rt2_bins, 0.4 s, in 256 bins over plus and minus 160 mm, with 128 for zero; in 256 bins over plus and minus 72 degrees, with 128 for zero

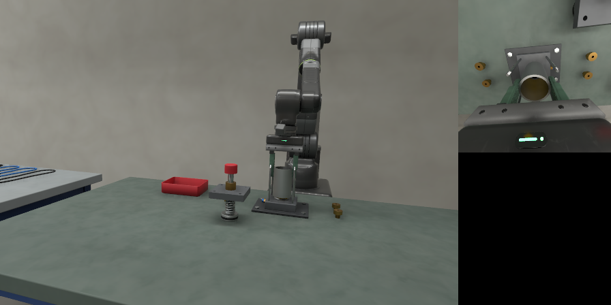R 418 -45 116, 0 0 -100, 1 -100 0, 58. Base. Camera 1302 32 300, -95 -28 -14, -28 96 3

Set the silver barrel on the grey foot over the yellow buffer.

0 129 129 124 128 128 128 145 128 128 128
